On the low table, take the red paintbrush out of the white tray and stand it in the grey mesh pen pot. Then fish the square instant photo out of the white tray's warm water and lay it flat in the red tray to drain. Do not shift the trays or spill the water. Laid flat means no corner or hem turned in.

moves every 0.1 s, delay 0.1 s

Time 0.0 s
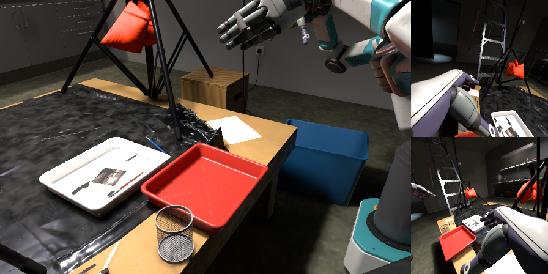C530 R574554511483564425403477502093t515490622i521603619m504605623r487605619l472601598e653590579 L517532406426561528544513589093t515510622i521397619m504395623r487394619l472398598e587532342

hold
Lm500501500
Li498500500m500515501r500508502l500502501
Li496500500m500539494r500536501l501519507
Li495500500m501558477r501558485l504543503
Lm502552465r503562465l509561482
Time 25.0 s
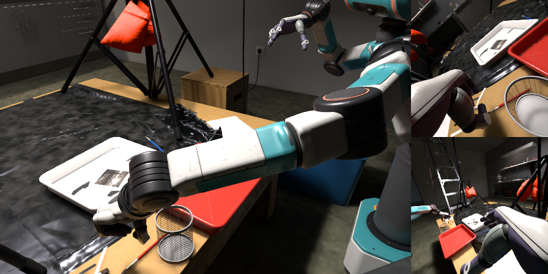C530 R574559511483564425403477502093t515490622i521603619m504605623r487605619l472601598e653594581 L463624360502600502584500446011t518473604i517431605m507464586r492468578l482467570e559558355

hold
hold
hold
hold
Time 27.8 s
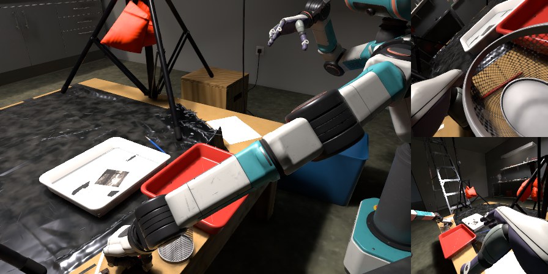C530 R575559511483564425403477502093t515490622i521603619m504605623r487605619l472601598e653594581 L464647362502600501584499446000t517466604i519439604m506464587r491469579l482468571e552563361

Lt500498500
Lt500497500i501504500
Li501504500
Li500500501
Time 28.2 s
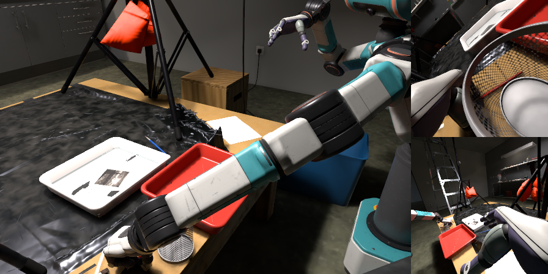C530 R575559511483564425403477502093t515490622i521603619m504605623r487605619l472601598e653594581 L464647361502600501584499446000t517463604i519443603m506464587r491469578l482468571e552563361

Lt500499499i500501499m500501499r500500498l501500499
Lt500498498i500502498m500502496r500501496l502501497
Ll502501496
Lt500497499i500504499m500502496r500501496l502501496
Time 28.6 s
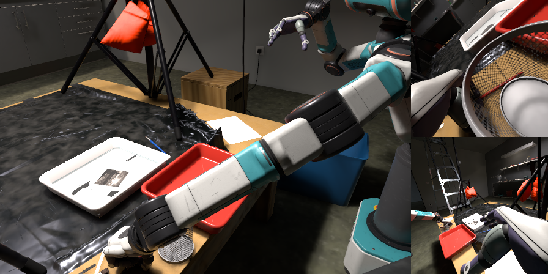C530 R575559511483564425403477502093t515490622i521603619m504605623r487605619l472601598e653594581 L464647361502600501584499446000t518462603i519444602m506465585r492469576l482469569e552563361

Lm500502496r500501496l502501496
hold
Lm500501496r500501496l501500497
Lm500501496r500501496
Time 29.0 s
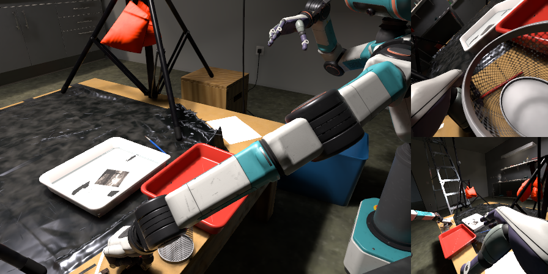C530 R575559511483564425403477502093t515490622i521603619m504605623r487605619l472601598e653594581 L464647361502600501584499446000t518462603i519444603m507467580r492470573l484470564e552563361

L501500500m500501496r500501496l501500498
L501498500500498500500m500501496r500501496l500500498
L500496500500497500500
L499493501500498500500i501504498m500500497r500500496l500499499
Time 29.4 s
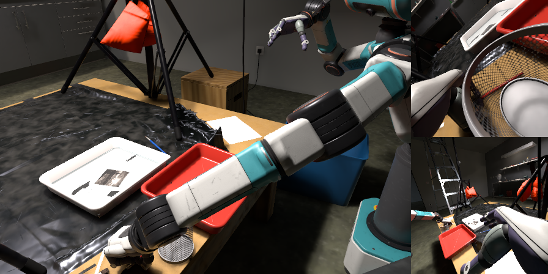C530 R574559511483564425403478502093t515490622i521603619m504605623r487605619l472601598e653594581 L464647361502600501585499448000t517462604i519444603m507468575r492471569l483470561e553562360

L499491501500497500500
L499490501500496500500
L499489501500496500500
L499488500500496500500t501497498m500500499r500500497l501500500
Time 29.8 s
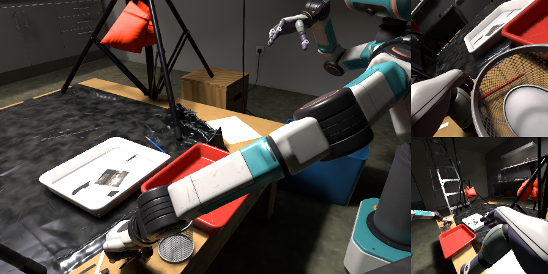C530 R574559511483564425403477502093t515490622i521603619m504605623r487605619l472601598e653593581 L463643362502600501588499452000t517462604i520444603m507468574r492471567l483469559e554561359

L498486501500495500500
L497485502500495500500
L497483502500497500500
L498482502
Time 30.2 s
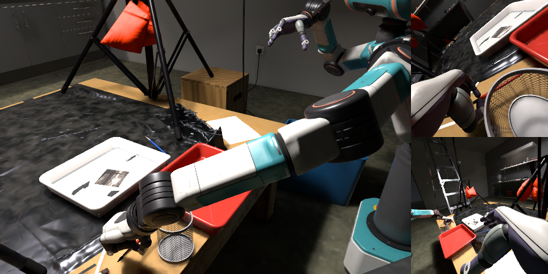C530 R574559511483564425403478502093t515490622i521603619m504605623r487605619l472601598e653594581 L462636363502600501591498458000t518462604i520444603m507468573r492471566l483470559e558560356

L498483501
L498486502
L499492501
hold
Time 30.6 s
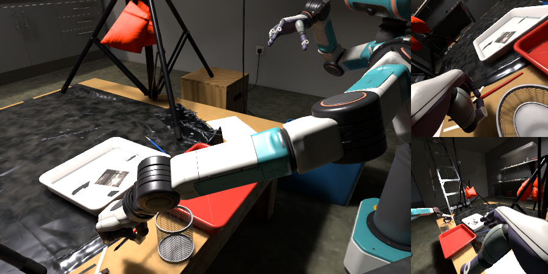C530 R574559511483564425403478502093t515490622i521603619m504605623r487605619l472601598e653594581 L461631363502600501591498458000t518462604i520444603m507468573r492471566l483470559e559560355

hold
hold
L500492500498501501500
L500484501496502503500
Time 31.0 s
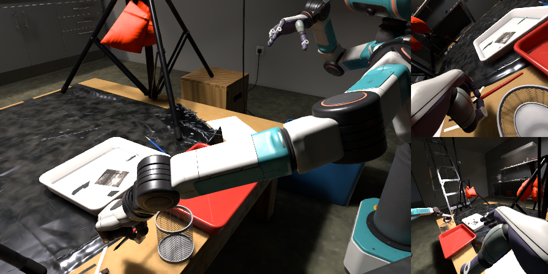C530 R574559511483564425403478502093t515490622i521603619m504605623r487605619l472601598e653594581 L461629363502600500591498458000t518462604i520444603m507468573r492471566l483470559e560560354

L501478501494502505500
L502476500493502505500
L502476500493503506500
L502477499492503506500
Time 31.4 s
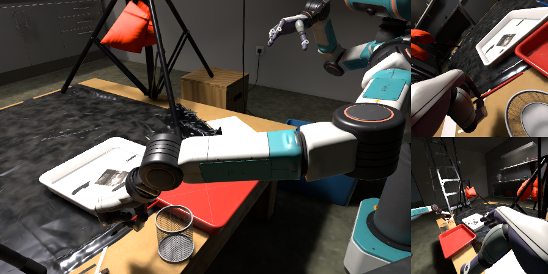C530 R574559511483564425403478502093t515490622i521603619m504605623r487605619l472601598e653594581 L462621363494599491589501455000t518462604i520444603m507468573r492471566l483470559e564564351

L503481498491503506500
L503484498491504507500
L503486497491504507500
L504486497491503507500
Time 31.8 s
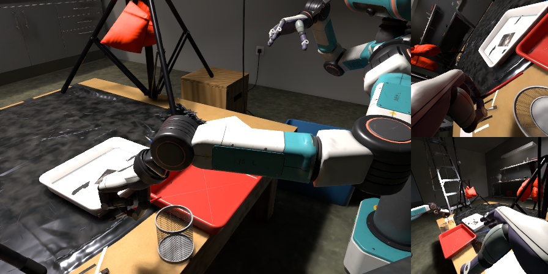C530 R574559511483564425403478502093t515490622i521603619m504605623r487605619l472601598e653594581 L462613362483596479586504450000t518462604i520444603m507468573r492471566l483470559e570568348

L505486498491503507500
L505487498491504507500
L505488498491504507500e513505495
L505489499491503508500
